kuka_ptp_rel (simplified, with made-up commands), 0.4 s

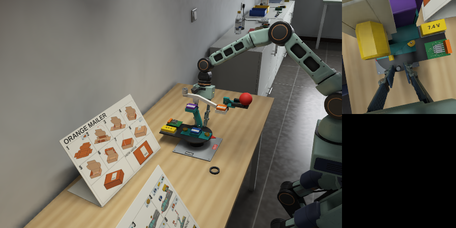R joints 27 50 30 79 -9 58 -93, 608 -8 91, -2 27 -96, 100 5 -1, 32. Torso joints 287. Base. Camera 164 1162 865, 40 -77 -50, -90 -44 -4

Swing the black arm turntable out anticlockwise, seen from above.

PTP_REL {A1 3.79, A2 -2.15, A3 0.76, A4 -4.60, A5 0.97, A6 7.54, A7 -3.62}
